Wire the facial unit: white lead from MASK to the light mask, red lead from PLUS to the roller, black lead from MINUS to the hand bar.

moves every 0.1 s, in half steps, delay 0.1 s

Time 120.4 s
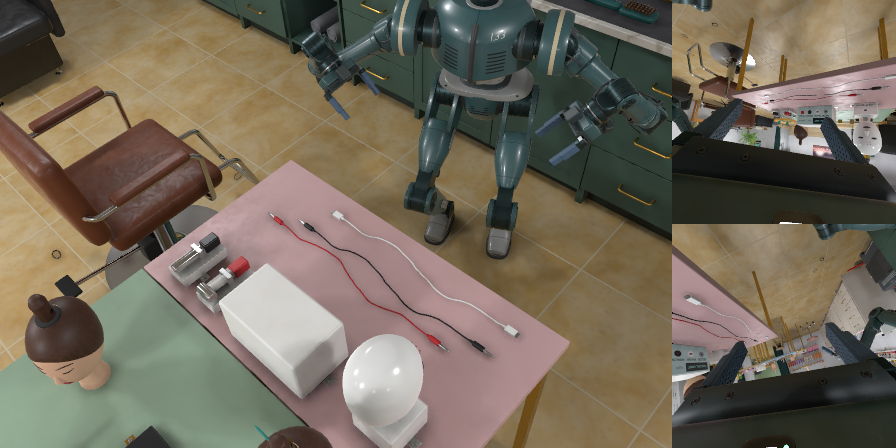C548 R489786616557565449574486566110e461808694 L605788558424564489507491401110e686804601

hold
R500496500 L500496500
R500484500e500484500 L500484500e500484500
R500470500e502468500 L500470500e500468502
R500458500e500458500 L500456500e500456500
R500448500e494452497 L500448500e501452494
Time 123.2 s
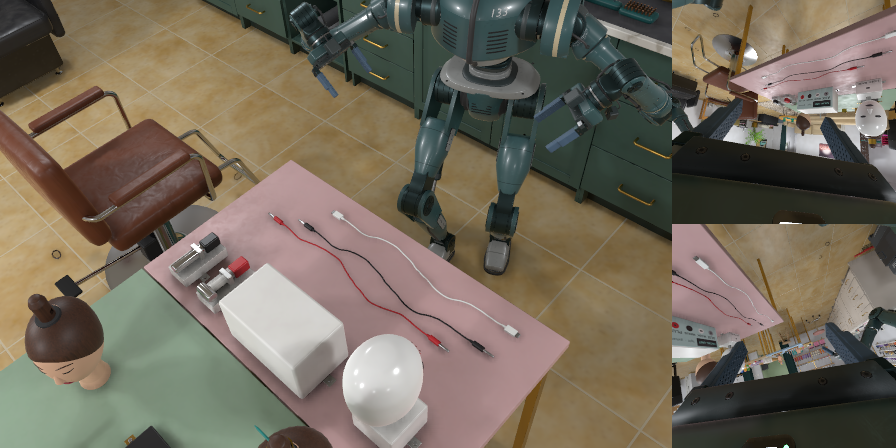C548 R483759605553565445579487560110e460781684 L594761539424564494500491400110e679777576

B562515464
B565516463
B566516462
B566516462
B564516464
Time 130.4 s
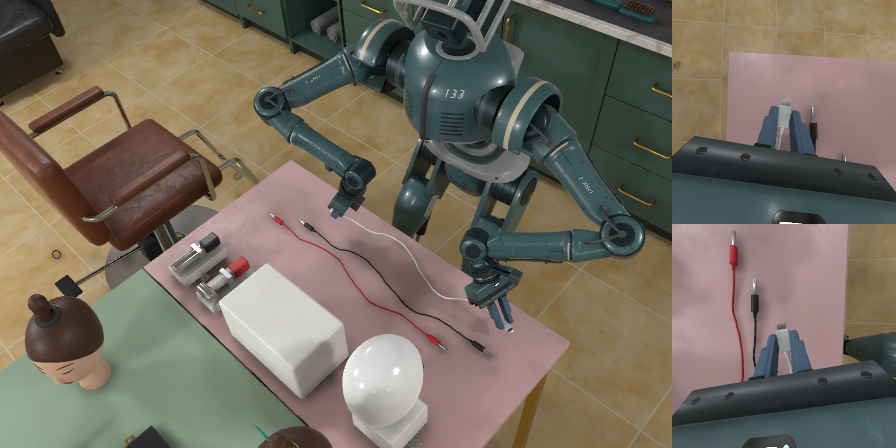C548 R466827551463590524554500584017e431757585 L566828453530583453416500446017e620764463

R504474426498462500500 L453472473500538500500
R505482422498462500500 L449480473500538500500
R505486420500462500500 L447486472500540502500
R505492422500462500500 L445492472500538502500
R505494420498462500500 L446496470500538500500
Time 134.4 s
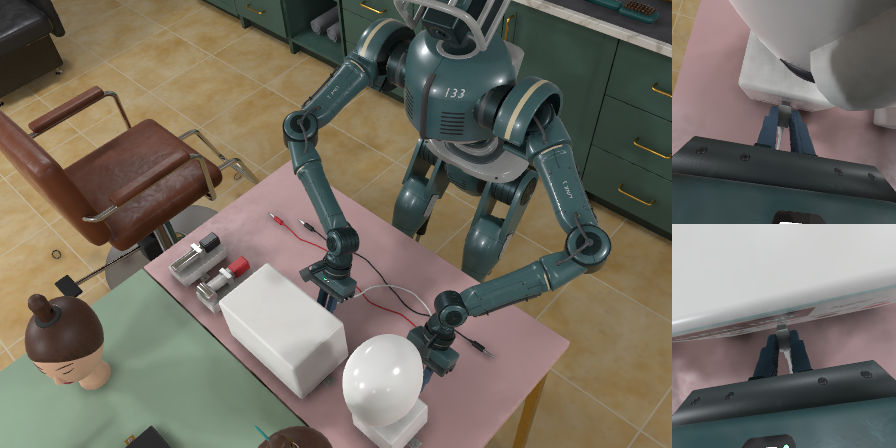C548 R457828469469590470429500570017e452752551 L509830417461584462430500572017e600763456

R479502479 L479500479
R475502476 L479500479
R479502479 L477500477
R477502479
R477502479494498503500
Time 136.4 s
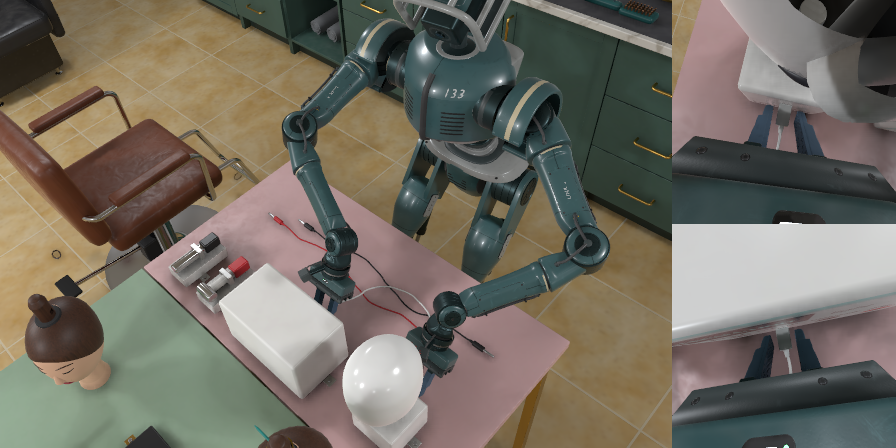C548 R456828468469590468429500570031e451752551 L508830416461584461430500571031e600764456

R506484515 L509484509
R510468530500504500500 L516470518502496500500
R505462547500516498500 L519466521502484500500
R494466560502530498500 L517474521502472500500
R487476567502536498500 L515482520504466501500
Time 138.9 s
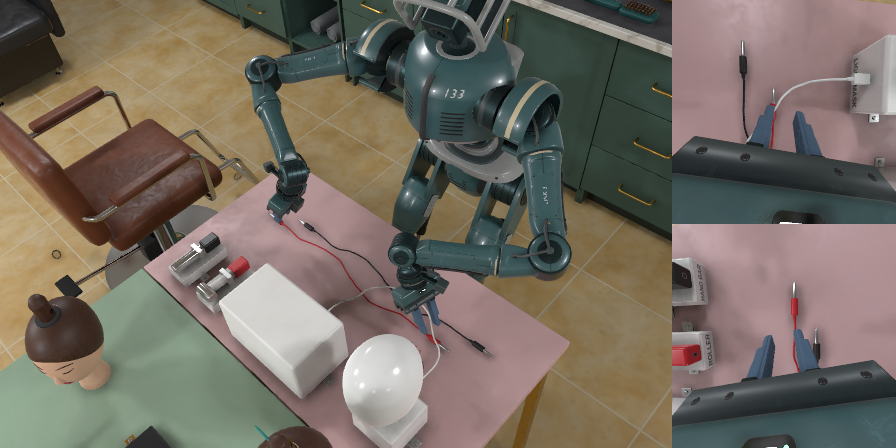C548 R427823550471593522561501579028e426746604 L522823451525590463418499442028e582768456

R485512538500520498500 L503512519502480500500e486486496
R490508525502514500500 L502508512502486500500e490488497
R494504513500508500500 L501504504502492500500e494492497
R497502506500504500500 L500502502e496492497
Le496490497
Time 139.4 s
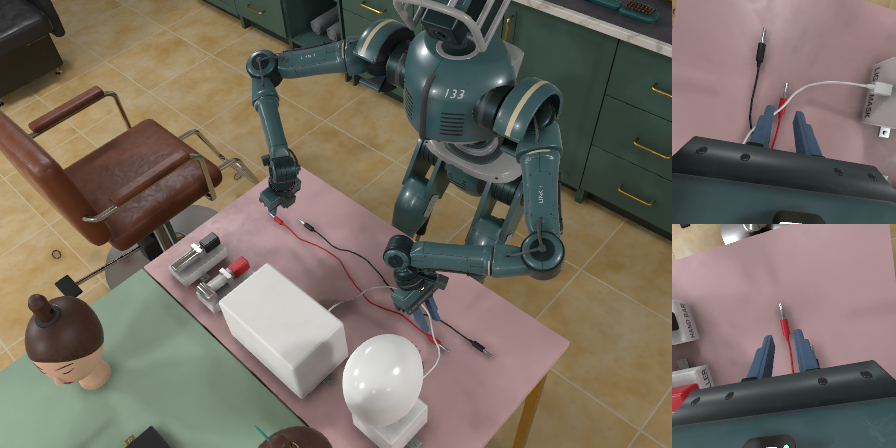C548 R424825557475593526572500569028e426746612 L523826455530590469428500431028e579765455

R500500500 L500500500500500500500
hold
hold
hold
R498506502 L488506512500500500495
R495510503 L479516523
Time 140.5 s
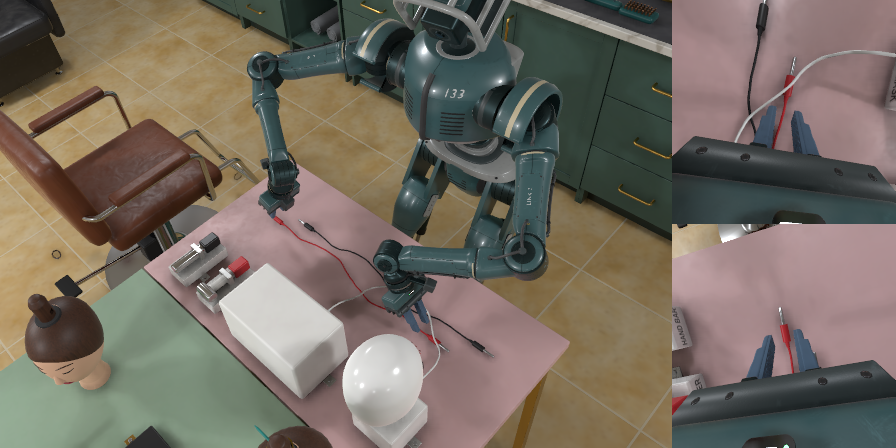C548 R422830559475593526572500569028e427748612 L517837460530590468428500431023e571770458

R499522504 L512522490
R500522502 L514510484
R498522500 L519502478
R498522500 L521500477
R500522500 L519500478
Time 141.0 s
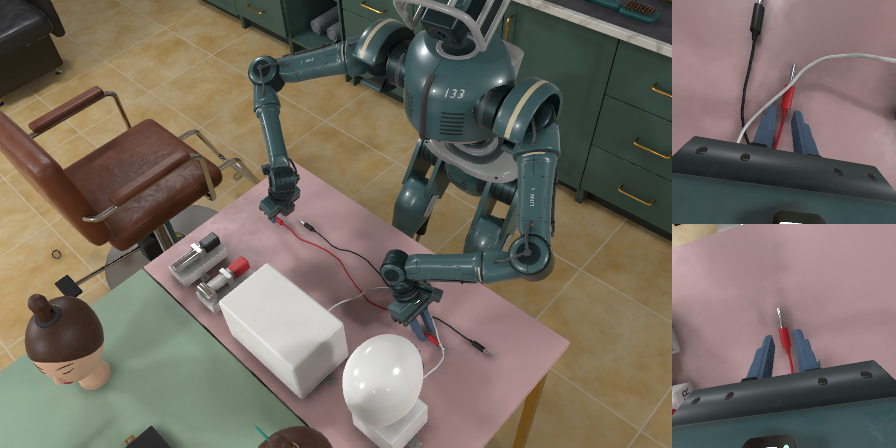C548 R422836560475593526572500569028e427751612 L521841456530590468428500431023e574771458

R500518500 L517498482
R500514500 L514498488
R502508500 L509500491
R500504500
R500502500 L502500498
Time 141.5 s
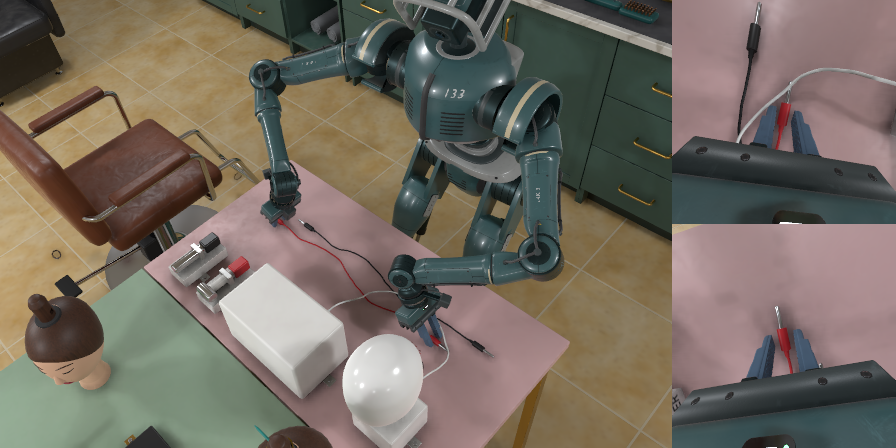C548 R422840560475593526572500569028e427753610 L525841452530590469428500431023e579769457

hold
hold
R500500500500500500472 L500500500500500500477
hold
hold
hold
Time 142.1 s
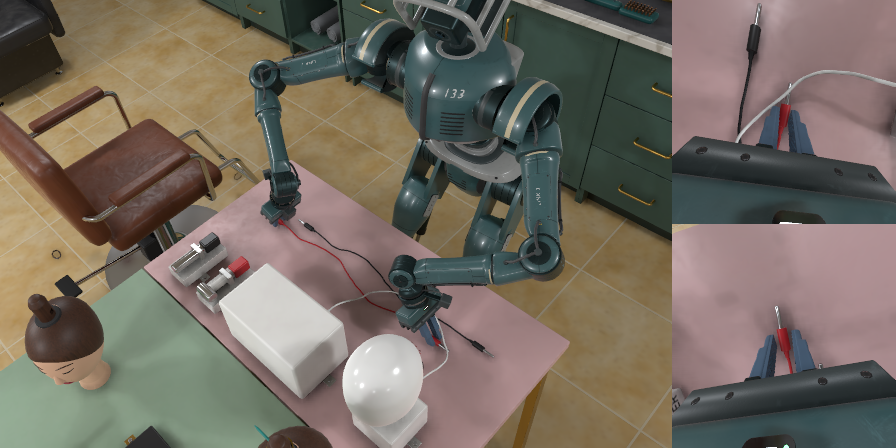C548 R422840560475593526572500569018e427753610 L525841452530590469428500431013e579769457

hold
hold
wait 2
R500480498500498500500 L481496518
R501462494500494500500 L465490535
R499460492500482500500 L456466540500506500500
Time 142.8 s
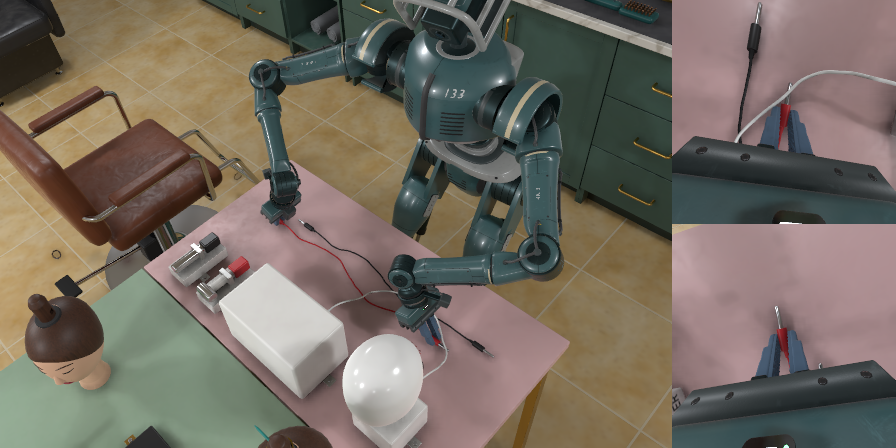C548 R422839559475593526572500570012e427752611 L523841454530590469428500431012e578769457

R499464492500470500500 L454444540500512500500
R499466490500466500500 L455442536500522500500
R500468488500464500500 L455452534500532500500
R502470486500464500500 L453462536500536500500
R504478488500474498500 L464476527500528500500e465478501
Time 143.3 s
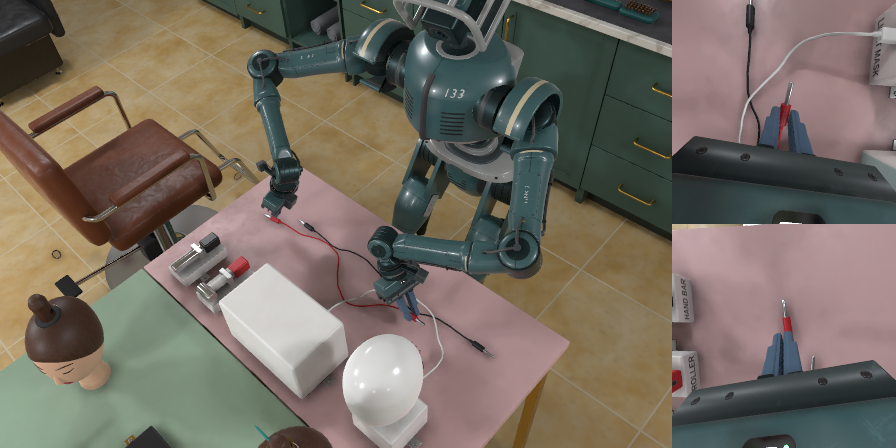C548 R422829557469593518551500586000e427747614 L511828464525590464418500443013e567766458

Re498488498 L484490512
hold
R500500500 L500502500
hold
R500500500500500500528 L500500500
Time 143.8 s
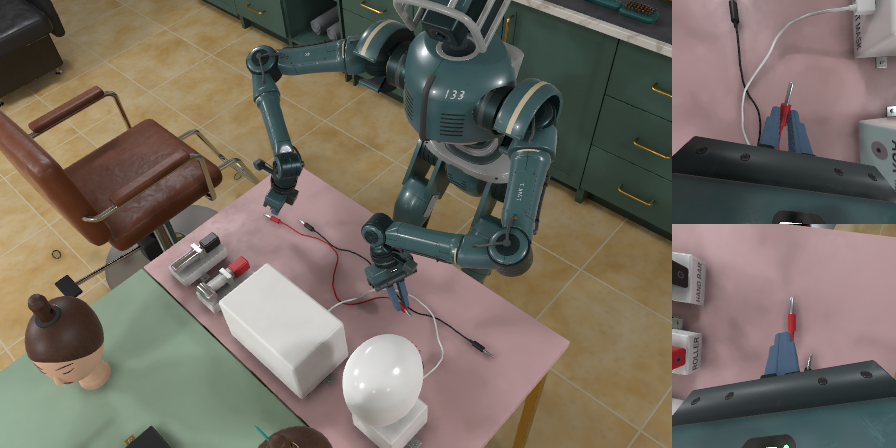C548 R422826555468594515541500591000e426745615 L506825468520590461411500454012e563764458

R499498504500508500500
R498496512500516500500
R496498516500520500500
R496498514500520502500
R499498510500514502500
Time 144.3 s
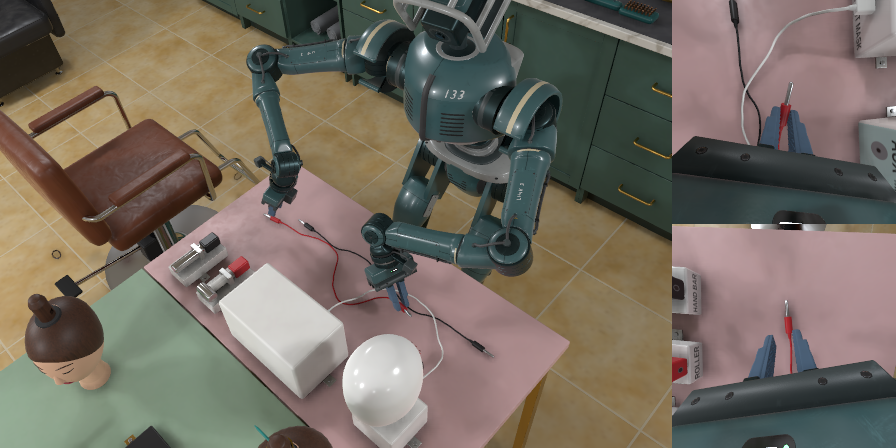C548 R422825557469594518550500587028e427745616 L506825468520590461411500454012e563764458

R499500506500508500500
R499500504
hold
R500500500500500500500
hold
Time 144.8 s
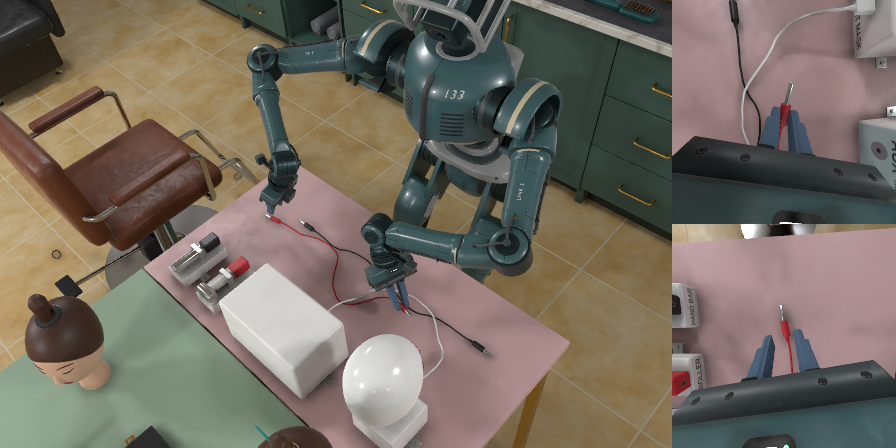C548 R422825559470593520556500583028e427745616 L506825468520590461411500454012e563764458

hold
R495512503 L500514502
R491528505500502500500 L500530502
R491546507 L500548502
R493554505500502500500 L500556502
R495550503 L500550502
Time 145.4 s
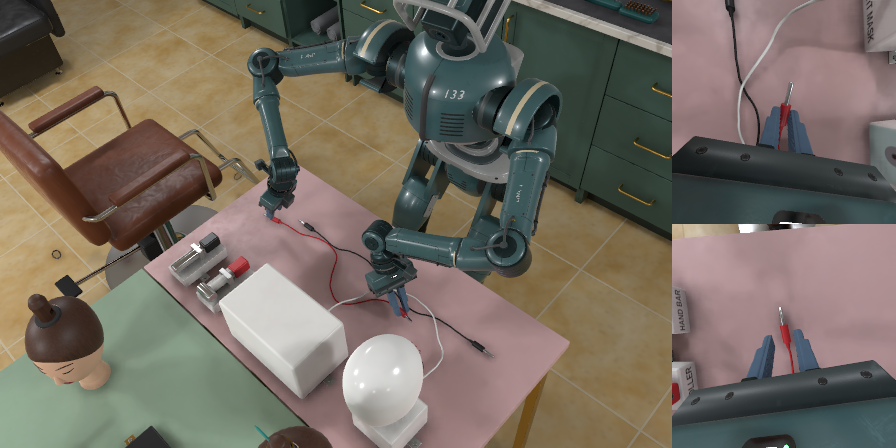C548 R420832560471593520557500582028e427747616 L506833468520590461411500454012e562766459

R498538502 L500538500
R500524500 L500524502
R500512500 L500514502
R500506500
L500510502
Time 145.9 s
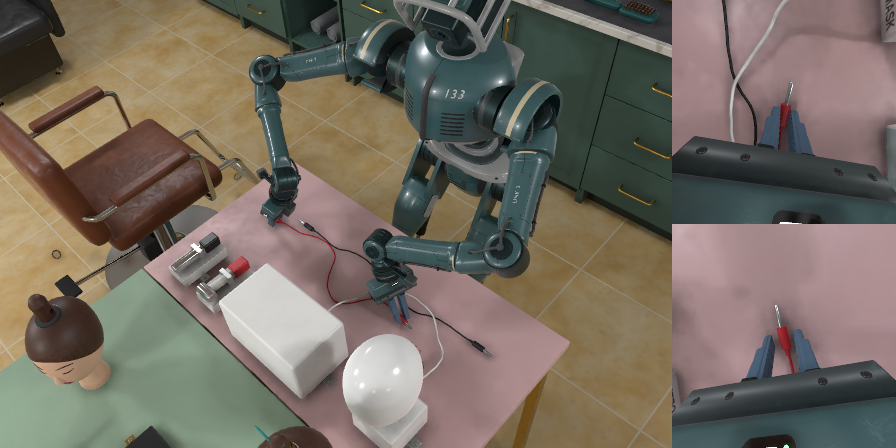C548 R419840561471593520557500582028e427751614 L506839468520590461411500454012e561770461

hold
R500500500500500500472 L500510502502500500510
L500510502502500500508
hold
hold
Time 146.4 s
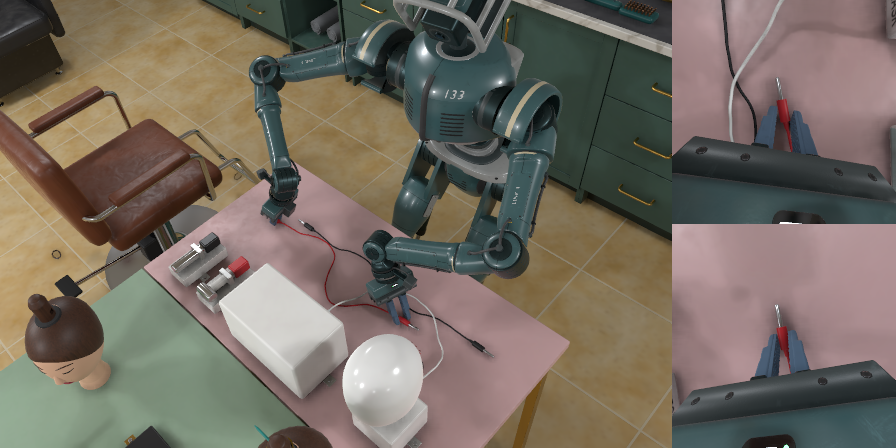C548 R419840560471593520557500582013e427752614 L506841468521590461411500454021e561770461

L500498500500500500497
L500500500500500500490
hold
L500500500500500500506
hold
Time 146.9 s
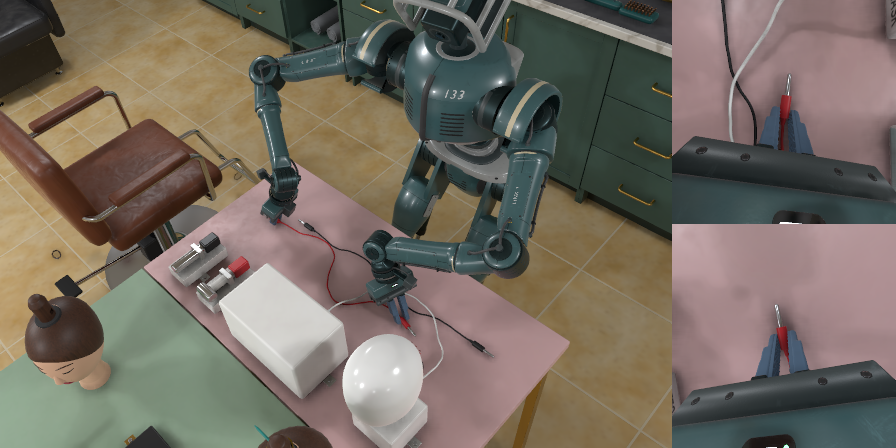C548 R419840560471593520557500582012e427751614 L506841468520590461411500454014e561770461

hold
hold
hold
hold
L500500498500494500505
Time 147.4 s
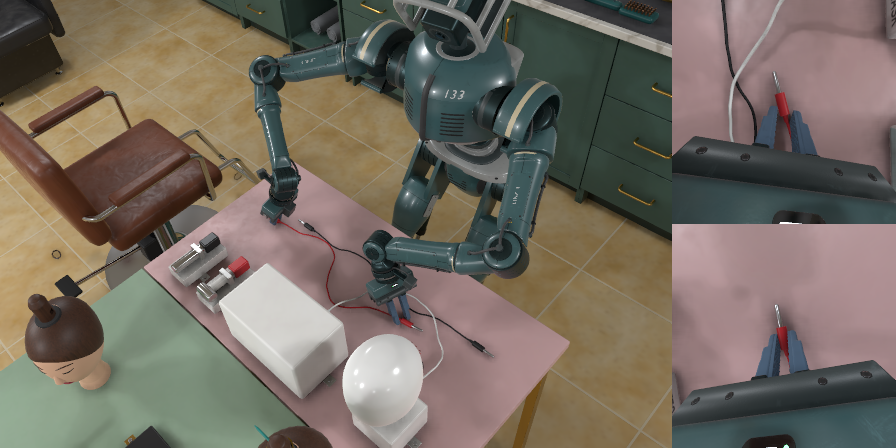C548 R419840560471593520557500582012e427751614 L506841468521590461411500454020e561770461

L503498496500486500500
L505498495500480500500
L507500493500476500500
L507500493500472500500
L507500493500472500500
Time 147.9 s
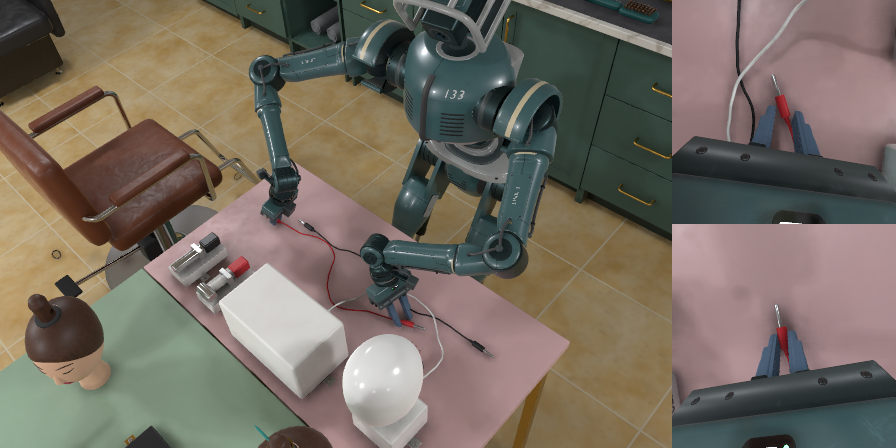C548 R419840560471593520557500582012e427751614 L507840467526590465420500440025e561771461

L507502495500478500500
L505502497500484500500
L502502498500490500500
L502500498500494500500
hold
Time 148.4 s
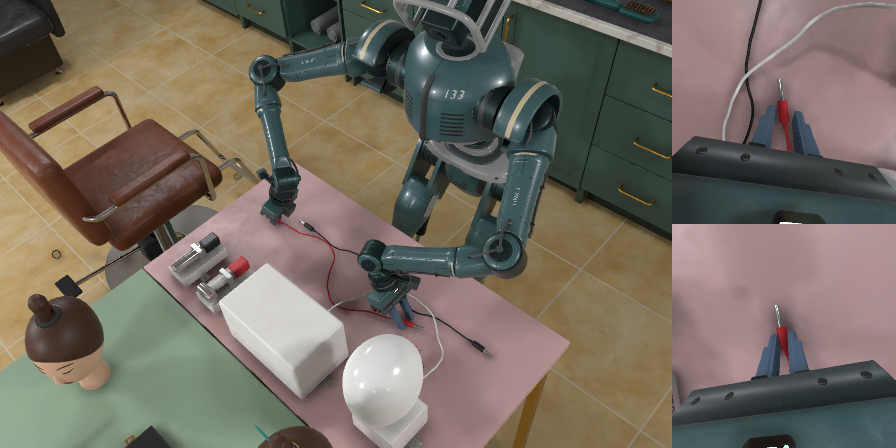C548 R419840560471593520557500582012e427751614 L509841466532590470431500427025e561772462

hold
L500500500500500500475
hold
hold
hold
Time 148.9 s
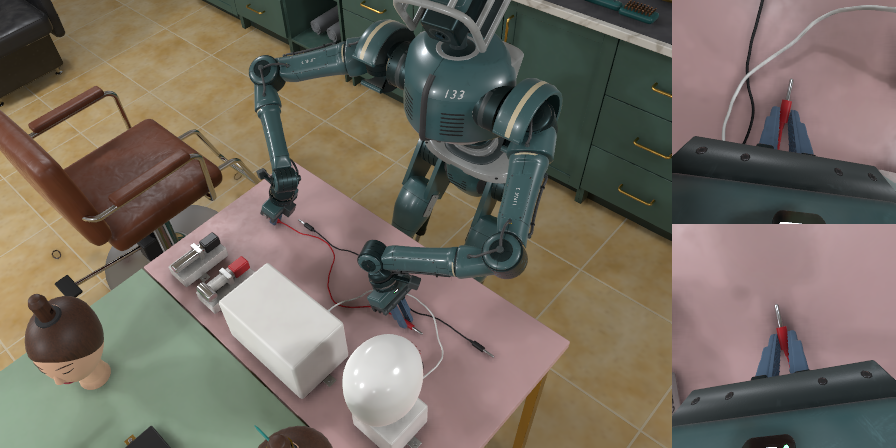C548 R419840560471593520557500582012e427751614 L509841466532590470432500427013e561772462

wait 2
R500482498500498500500 L494480503500502500500
R501464496500496500500 L487460508500508500500
R501460492500486500500 L480452513500518500500
R501464490500474500500 L475452519500530500500e478470495
R501466490500468500500 L468456524500536500500e473460494
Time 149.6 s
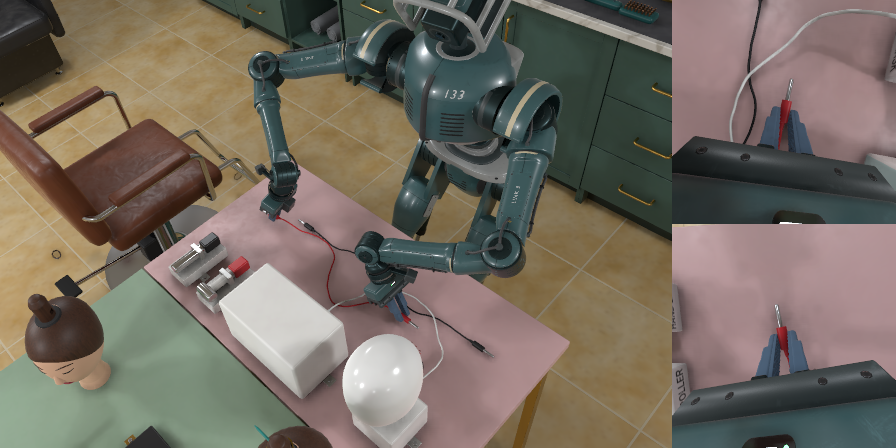C548 R420834559470593519553500585012e427749615 L506834467530590468427500432012e560769461

R502466488500468500500 L464462527500536500500
R502468484500470500500 L459468531500536500500
R504470482500470500500e499480506 L459474535500536500500
R507472481500468500500e500482502 L455478536500536500500
R507474477500468500500e498482498 L452484538500534500500
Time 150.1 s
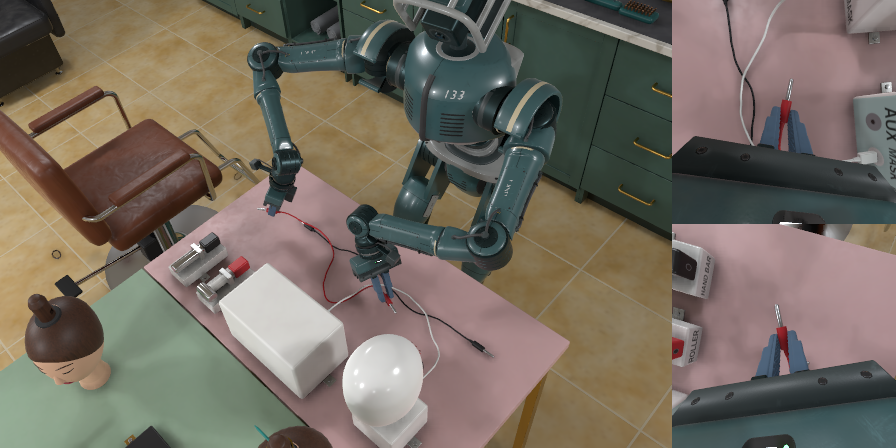C548 R420825556465593509526500597012e427744618 L496824475518590460408500460012e551761462

R510478471500470500500e499490496 L450488537500536502500
R510482469500470500500e499496494 L452492538502536502500
R509490467500468500500e498492486 L450494537502536500500
R509496465500468498500 L448500537500536500500
R507500465500470498500 L449500535500534502500
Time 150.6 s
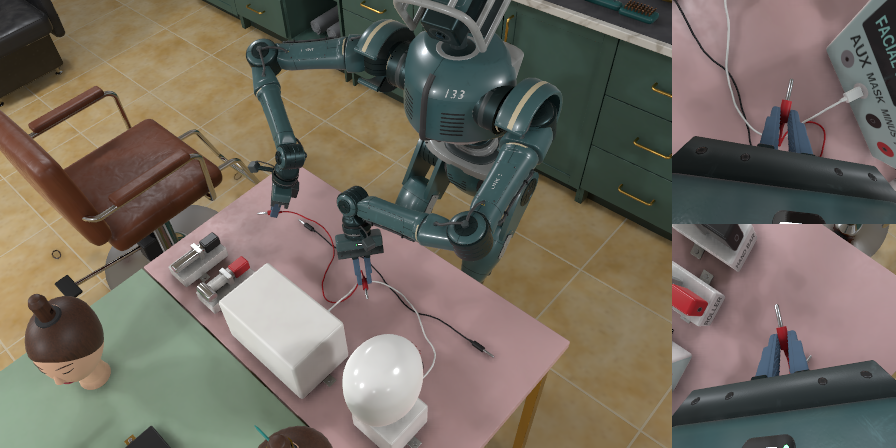C548 R423820548464593499496500600012e426741617 L483821486503590457400500493012e542759467

R505504464498470500500 L449504535502534502500
R503510464498468500500 L449506535502536500500
R499512465500468500500 L447508533500536500500
R499514465500470500500 L445510531500536502500
R497514467500470500500 L445512529500536502500
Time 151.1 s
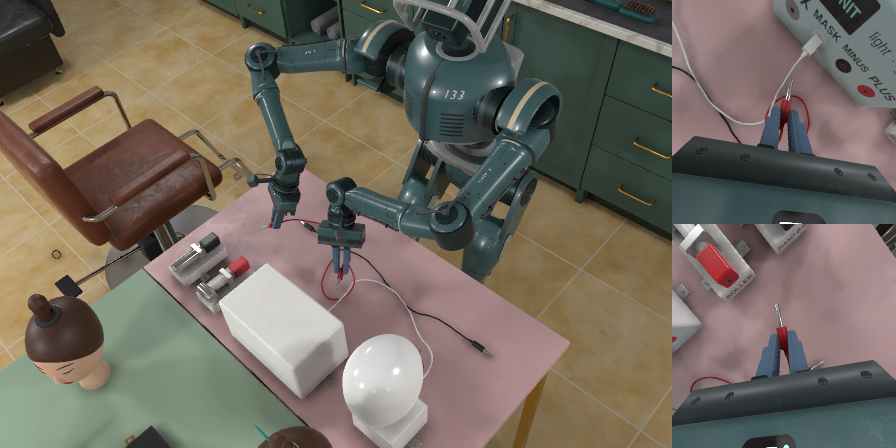C548 R424821538466593488467500594012e426741612 L468822495489590458404501527012e533758474

R494516469500470500500 L444514526502536502500
R492516469498470500500 L444516524502536502500
R490516470498468500500 L445520517500534502500
R490516472500468500500 L444522512500534502500
R489514476500474500500 L453518505502530500500
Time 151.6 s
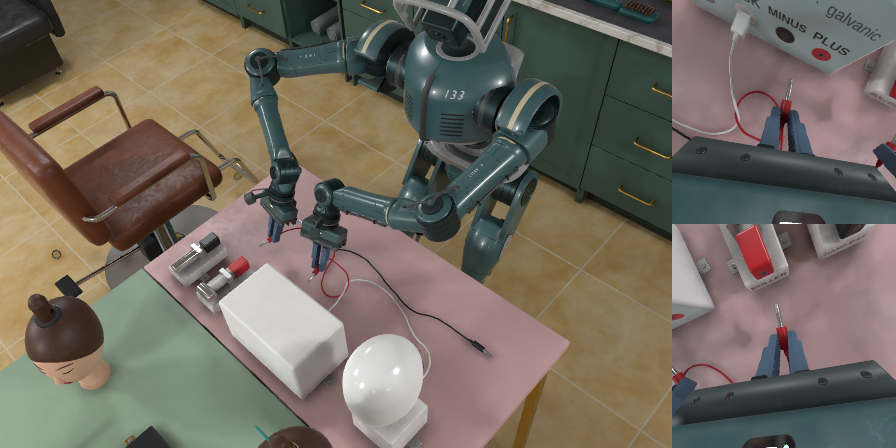C548 R422826530471593479441500581012e426743608 L453826501475590464418500557012e527758481

R490510482500482500500 L466516499502522500500
R494508487 L478512497500512502500
R495506489500496500500 L486508498
L492504497
R498502498
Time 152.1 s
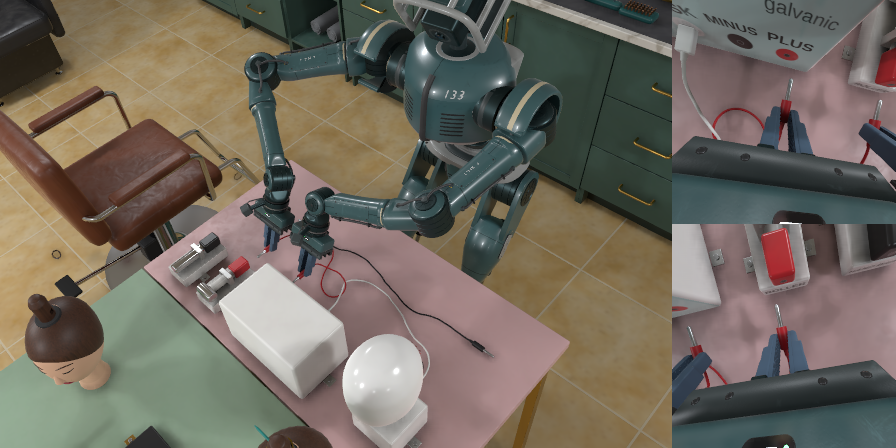C548 R420828525475593475430500571012e426744605 L444830502469590469429500571012e525760485

L498500500
hold
hold
hold
R492500503 L501498492500502500500
R481502503 L502498484
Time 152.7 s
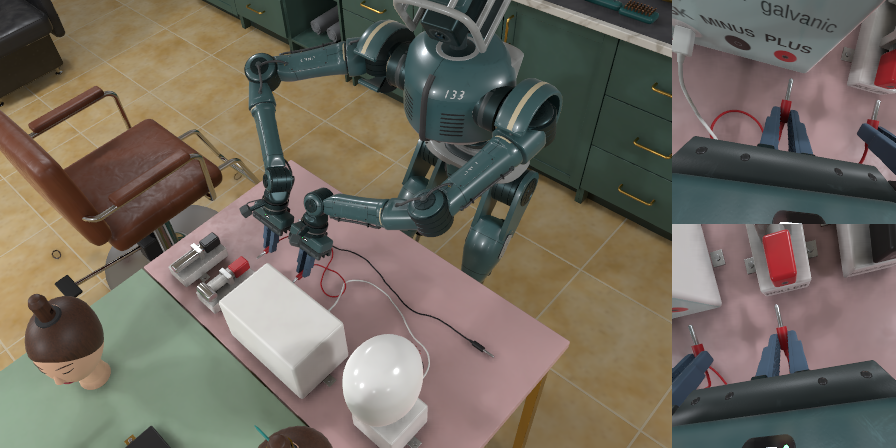C548 R420829524475593475429500571012e426744605 L443830501469590469429500570012e524760485

R475504503 L497498475
R476504499 L494498473
R478502495 L491498477
R487500492 L490500482500502500500
R489500490 L490500488
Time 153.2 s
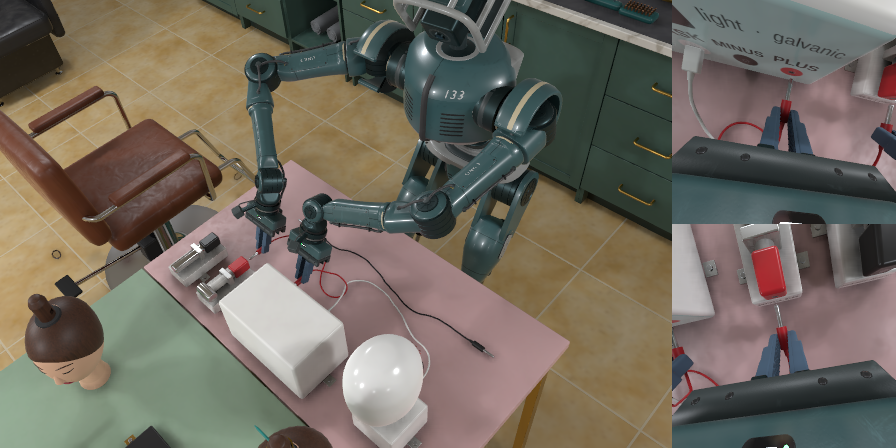C548 R414829524475593475429500571012e426744605 L443830496469590469430500571012e526759483

R491500491 L491500493
R491500491 L493500493
R491500491 L491500493
R490500488 L487500490
R486500486 L486500486
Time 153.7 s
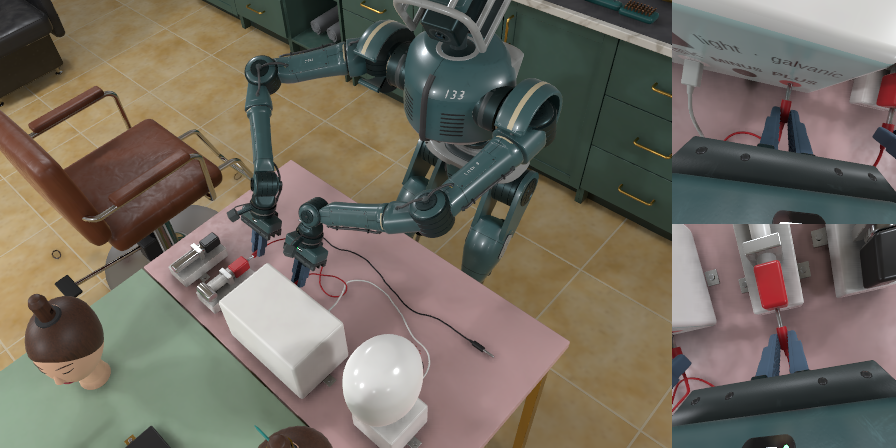C548 R411829522475593475429500571012e426745603 L440830493469590469430500572012e525759484

R482500483 L480500481
R477498479 L475500476
R475500476 L475500476
R471500474e503498478 L470500470
R468500469e503496480 L464500467
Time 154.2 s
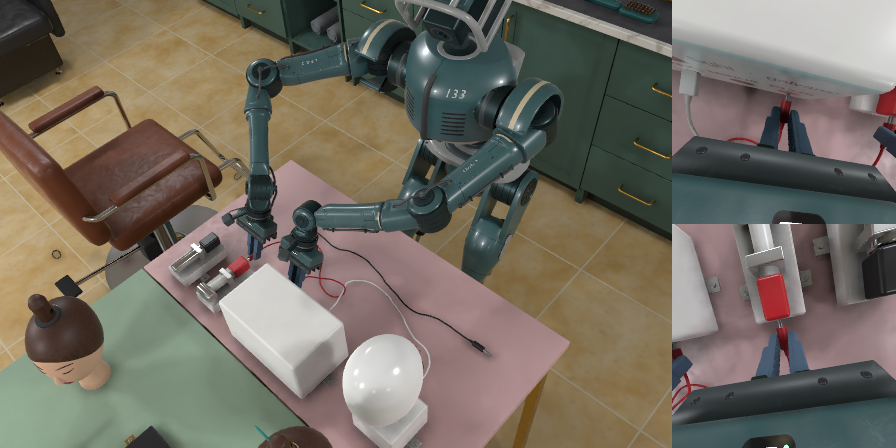C548 R409829520476594477430500571012e427746599 L438830491471591471430501571013e523759487

R466500469 L466502469
L477500479
L477500479
hold
R478500481
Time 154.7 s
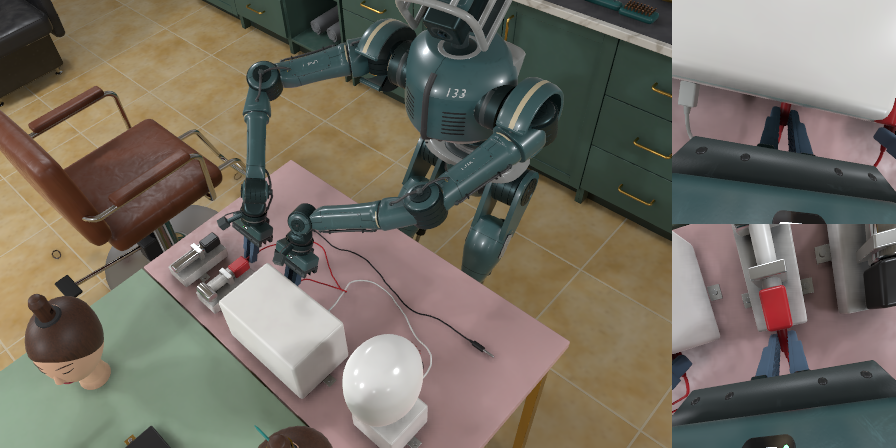C548 R407829517477595478430500571012e427745596 L436830488472592471430501571013e521760490

hold
R480500481 L478500481
R486500488 L486500488
R495500495 L493500495
R498500500 L498500500
R502500502 L502498502
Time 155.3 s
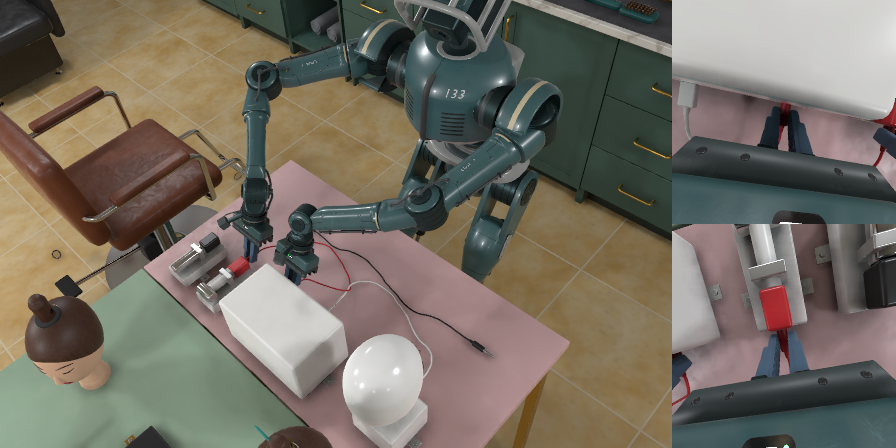C548 R407829517476594477430500571012e427745597 L436830488471591470430501571012e522759488

R502500502 L501498504
hold
hold
L500498500 B500500500
hold
hold
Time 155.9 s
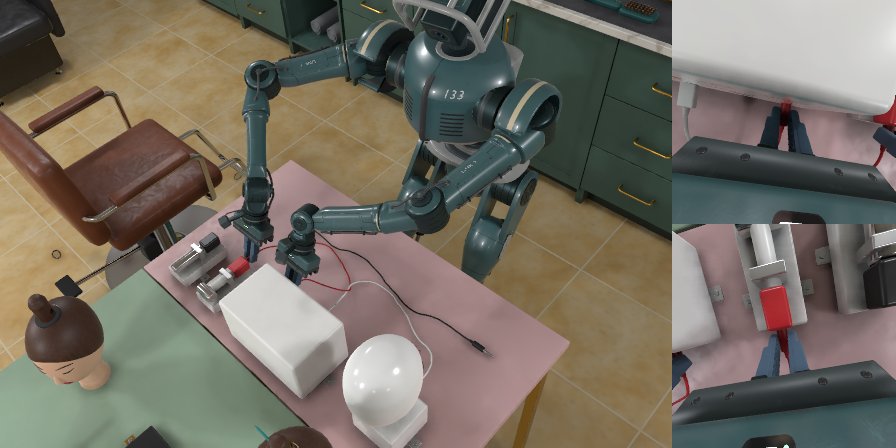C548 R407830517475594475429500571012e427745598 L436830488469590469430500571012e523759487

hold
R502500502500500500514 L500500500500500500515
hold
hold
hold
R503492505 L508494503
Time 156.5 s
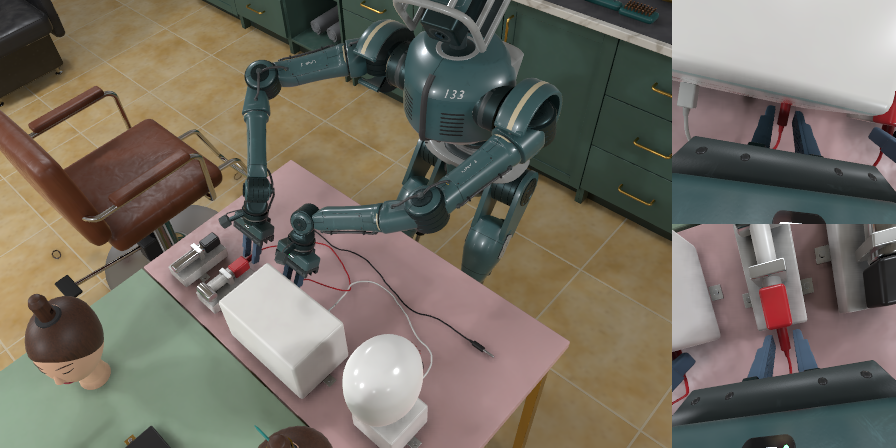C548 R407830518475594475429500571026e426745598 L436830488469590470430500572027e523759487

R514478514500502500500 L525476510500498500500
R523468523500510500500 L545462508500490500500
R527468526500524502500 L569462498500476500500
R525474524500534500500 L585468486500466498500
R525478524500538500500 L592476477500462498500
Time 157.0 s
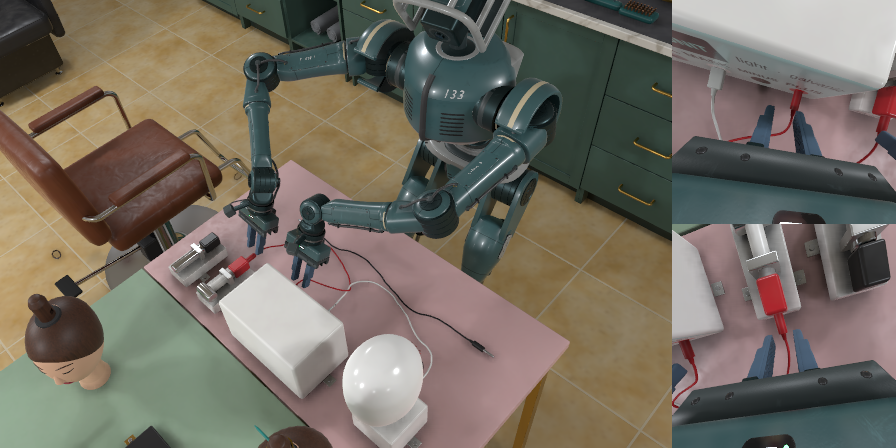C548 R411824522473593477436500577026e426742603 L445823490471590467424500565027e528755479

R525482524500538500500 L595482469498460498500
R527486524500536500500 L594488465498460498500
R529488524502538500500 L594492463500460498500
R531490525502538500500 L594496463500462498500
R531492525500538500500 L594498463500462498500
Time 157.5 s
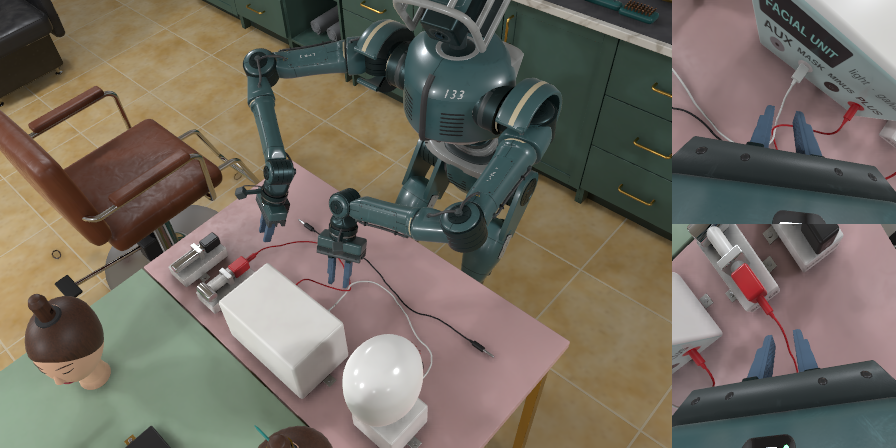C548 R419819529466593488467500594026e426740604 L471818482485590459406500534027e541751465

R533496527500538500500 L594500461500460498500e559508468
R533500527500538500500 L592502461500460498500e563510470
R535502525500538500500 L593504459500460498500
R533502525500538500500 L590504460500462498500
R533504525502538500500 L592506461498460498500
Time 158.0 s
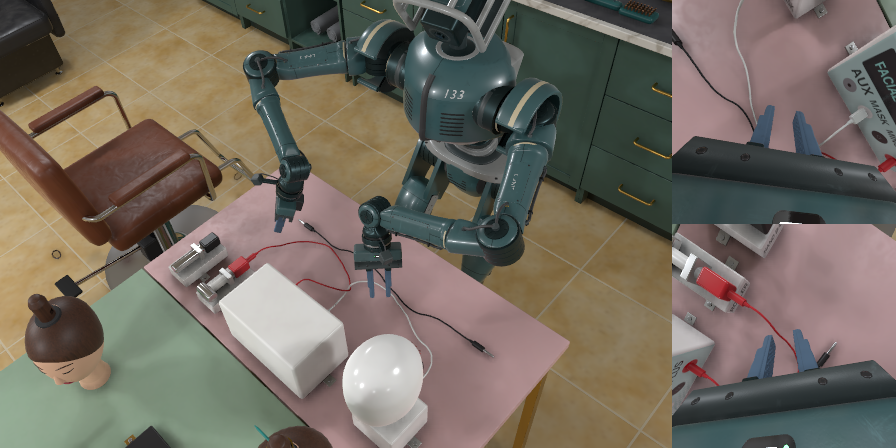C548 R428818536464593501503500600026e426741602 L496818471500590457400499498027e558753456

R533506525502538500500 L590506460498460498500
R535508525500536500500e502504486 L588508460500462498500
R535510525500538500500 L590510460500462498500
R533510523500538500500 L590512462500462498500
R533514523500538500500 L590512460500462500500
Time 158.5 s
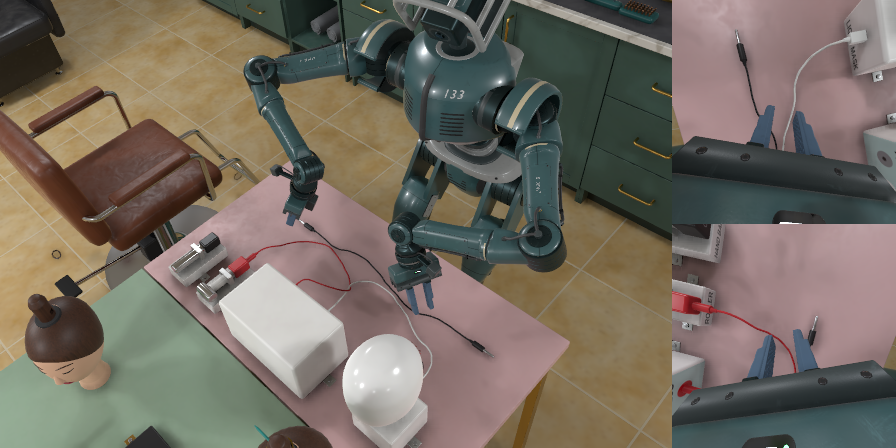C548 R437820543467593513538500593026e426743599 L521820460517590460407500462027e578753452

R533516523500538500500 L588514462500462500500
R529516520500534500500 L579514467500464498500
R524514517500528500500 L564514473500472498500
R516512512500520500500 L547512480498480500500
R509508507500512500500 L528508490498488500500
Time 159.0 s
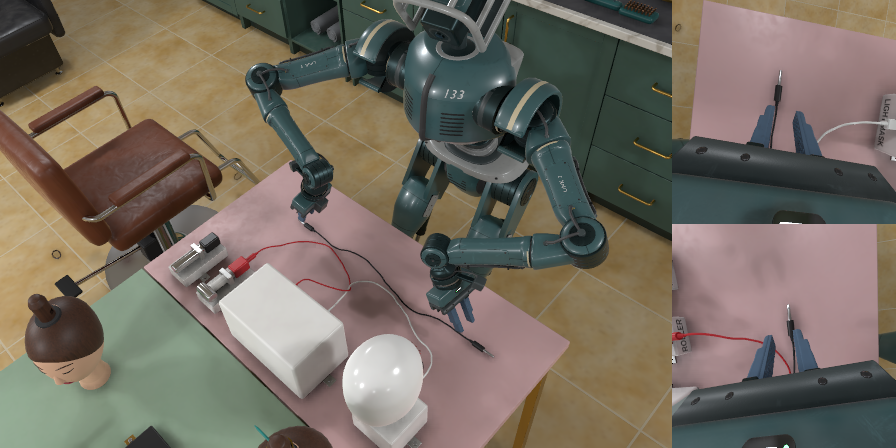C548 R445824548473593523566500575026e427747598 L544824451529590468425501434027e598752452

R504504503500506500500 L515504496500492500500
L506502497
hold
R500500500 L500500500
hold
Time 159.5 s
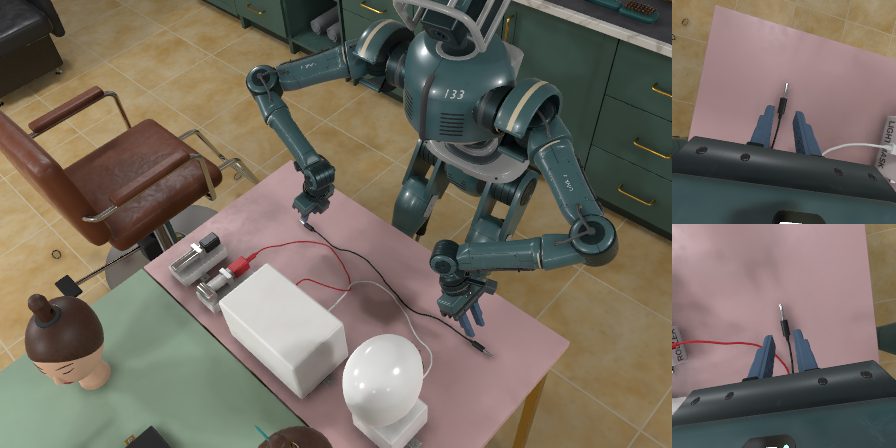C548 R447825549474593525570500571026e427749598 L548825449531590469430500429027e601752453

hold
R495514505 L505514495
R490530511500502500500 L510530489
R490546511 L512546490
R491556509 L509556491500502500500
R495552505 L505552493
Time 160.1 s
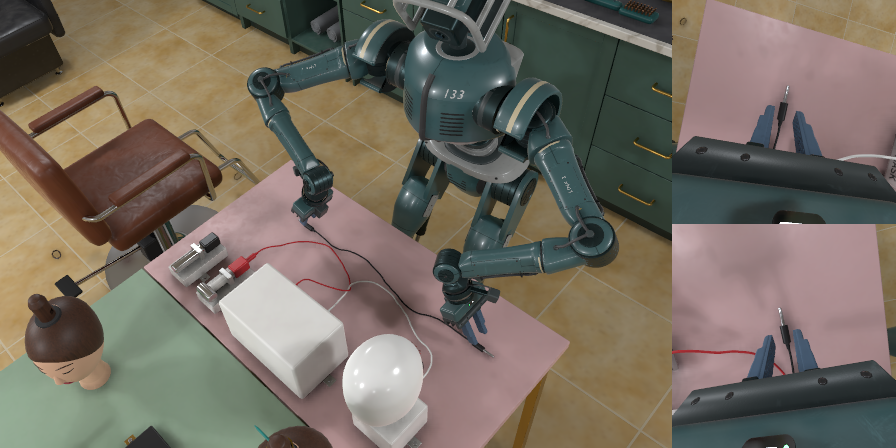C548 R445832551475593525571500571026e427751599 L550833447531590469430500429027e602754453

R500540502 L502540498
R500526500500500500500 L500526500
R500514500 L500514500
hold
hold
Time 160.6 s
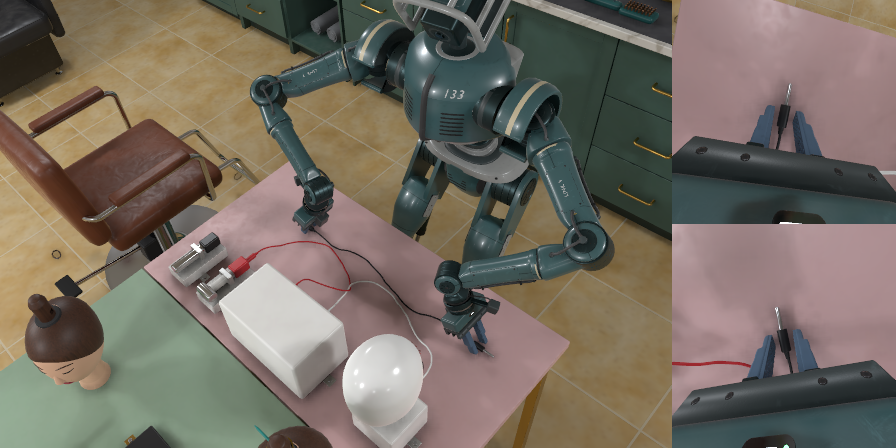C548 R444840552475593525571500571026e428756598 L551841447531590469429500430027e600758454

R500502500500500500473 L498500500500500500473
hold
hold
hold
hold
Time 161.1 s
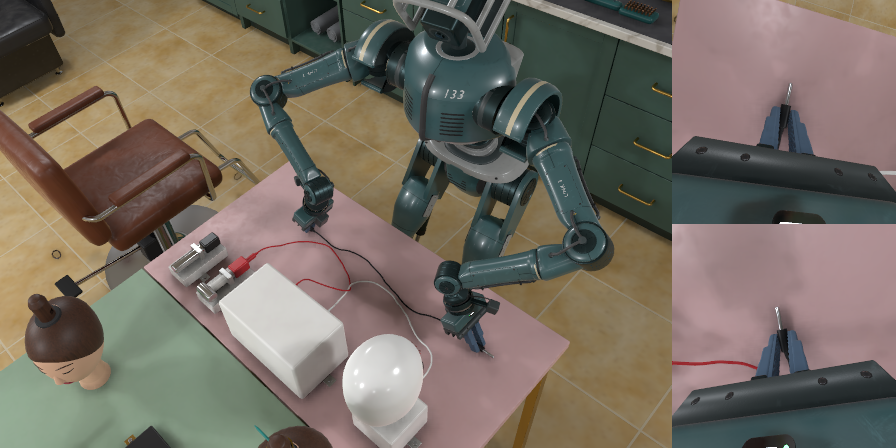C548 R444841551474593525571501571012e428756597 L550841447531590469429500430013e600758454

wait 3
R498480502500496498500 L491478505500502500500
R492460501500492498500 L480454511500508500500
R484452500500480500500 L463442521500520500500
R482454501500468500500 L447444529500532500500
R477456503500462500500 L434450535500538500500
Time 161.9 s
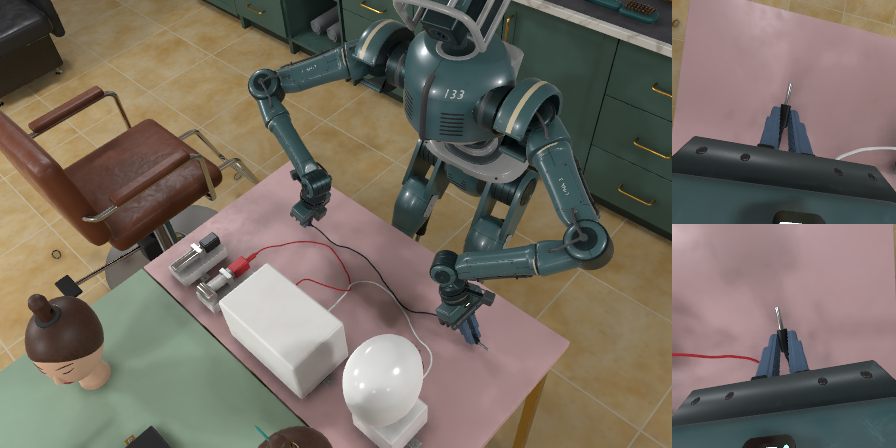C548 R442834552473593523565500576012e427752600 L546833449529590467424500435012e599756453

R473460504500462500500e494464527 L430460541500538500500e445488492
R467464503500462500500 L425468544500538500500
R463468505500464500500 L423476544500540500500
R459474506500462500500 L421482543500540500500
R457480506500462500500 L421488545502538500500
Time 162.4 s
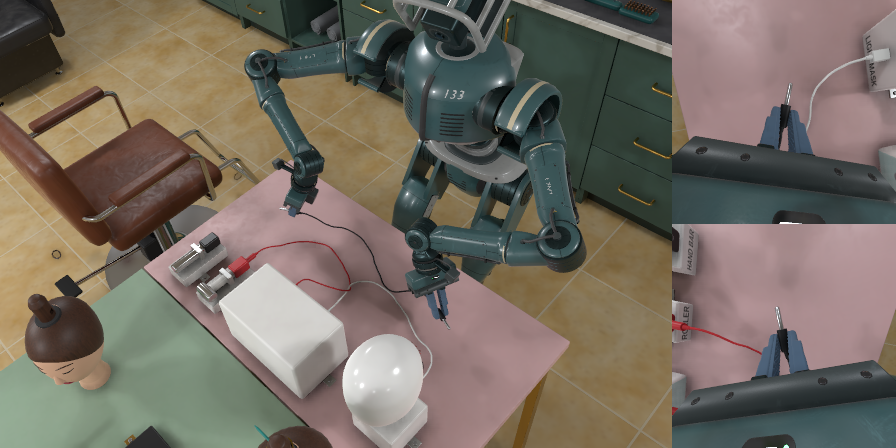C548 R435823553467593512534500594012e426743610 L526823460515590459406500466012e583753451

R455486504500462500500 L419492545502538502500
R453492503500462500500 L419494545500538502500
R453498503500462500500 L419498543500538500500
R451502501500462500500 L417502543500538500500
R452504499500462500500 L417504543502538502500
